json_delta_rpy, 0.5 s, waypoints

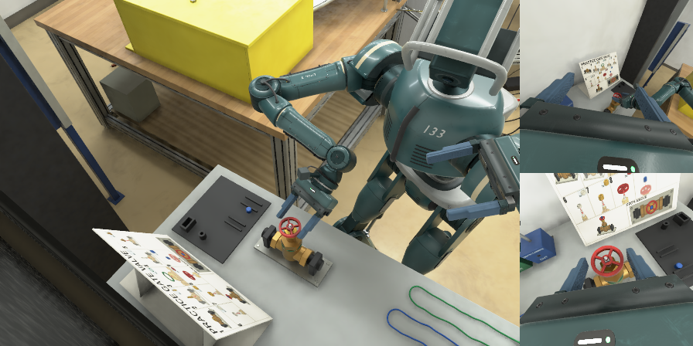R 465 -12 175, 80 13 -59, 16 -99 0, 70. L 297 224 497, 85 -46 -26, -48 -88 -3, 110. Base. Camera 716 440 1077, -23 -56 -79, -87 49 -10

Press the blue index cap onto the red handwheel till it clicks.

{"right": {"position": {"x": -17.3, "y": -70.7, "z": 10.0}, "rotation": {"roll": -0.3, "pitch": 1.1, "yaw": 9.6}, "grip": 0.30}, "left": {"position": {"x": -0.2, "y": -0.1, "z": 0.1}}, "base": {"forward": -0.1, "left": 0.0, "turn_left": 0.0}}
